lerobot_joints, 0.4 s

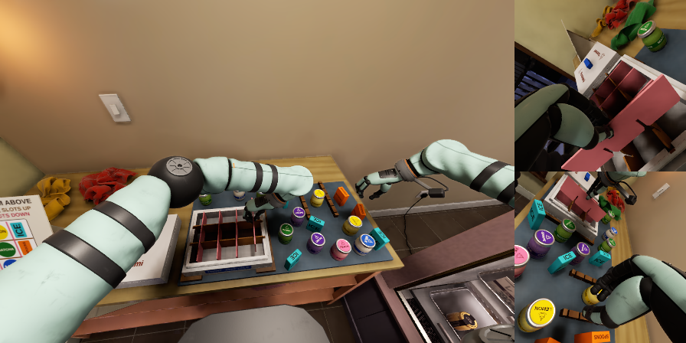R joints 25 89 -31 95 142 -71 -44, 414 -408 201, 0 0 -100, 42 91 0, 16, tips 13 25 104, 17 54 105, 4 54 105. L joints 96 -1 -98 62 150 -141 -136, 399 -33 148, -7 10 -99, 0 -99 -10, 0, tips 13 -35 103, 18 -44 105, 6 -45 105. Torso joints 331. Base. Camera 101 -12 646, 72 -8 -69, -10 -99 0
{"right_j1.pos": 25.1, "right_j2.pos": 89.0, "right_j3.pos": -30.9, "right_j4.pos": 95.4, "right_j5.pos": 141.8, "right_j6.pos": -70.6, "right_j7.pos": -43.9, "right_grip.pos": 20, "right_thumb_x.pos": 12.6, "right_thumb_y.pos": 24.8, "right_thumb_z.pos": 104.4, "right_index_x.pos": 17.5, "right_index_y.pos": 53.8, "right_index_z.pos": 105.1, "right_middle_x.pos": 3.8, "right_middle_y.pos": 54.0, "right_middle_z.pos": 105.3, "left_j1.pos": 95.6, "left_j2.pos": -1.2, "left_j3.pos": -97.7, "left_j4.pos": 61.7, "left_j5.pos": 150.4, "left_j6.pos": -141.1, "left_j7.pos": -136.4, "left_grip.pos": 0, "left_thumb_x.pos": 12.8, "left_thumb_y.pos": -35.4, "left_thumb_z.pos": 103.4, "left_index_x.pos": 17.8, "left_index_y.pos": -43.8, "left_index_z.pos": 105.1, "left_middle_x.pos": 6.1, "left_middle_y.pos": -44.8, "left_middle_z.pos": 104.5, "t1.pos": 330.7, "forward.pos": 0.0, "left.pos": 0.0, "turn_left.pos": 0.0}

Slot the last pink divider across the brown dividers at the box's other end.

{"right_j1.pos": 25.1, "right_j2.pos": 89.0, "right_j3.pos": -30.9, "right_j4.pos": 95.4, "right_j5.pos": 141.9, "right_j6.pos": -70.6, "right_j7.pos": -44.0, "right_grip.pos": 21, "right_thumb_x.pos": 12.6, "right_thumb_y.pos": 24.9, "right_thumb_z.pos": 104.4, "right_index_x.pos": 17.5, "right_index_y.pos": 53.7, "right_index_z.pos": 105.1, "right_middle_x.pos": 3.7, "right_middle_y.pos": 53.9, "right_middle_z.pos": 104.7, "left_j1.pos": 95.9, "left_j2.pos": -3.6, "left_j3.pos": -99.7, "left_j4.pos": 57.6, "left_j5.pos": 153.0, "left_j6.pos": -142.3, "left_j7.pos": -135.8, "left_grip.pos": 0, "left_thumb_x.pos": 17.6, "left_thumb_y.pos": -69.5, "left_thumb_z.pos": 81.3, "left_index_x.pos": 15.5, "left_index_y.pos": -18.7, "left_index_z.pos": 89.7, "left_middle_x.pos": 4.4, "left_middle_y.pos": -33.0, "left_middle_z.pos": 97.2, "t1.pos": 330.7, "forward.pos": -0.1, "left.pos": 0.1, "turn_left.pos": 0.0}
